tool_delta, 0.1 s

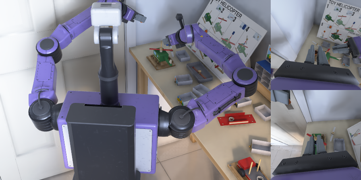R 146 938 1597, -44 58 69, 84 0 54, 12. L 27 852 1661, 71 54 45, 54 0 -84, 14. Base. Camera 1074, 0 61 79, 100 0 0

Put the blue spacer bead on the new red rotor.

R527495521500501500489 L500500500500500500486 B500500500
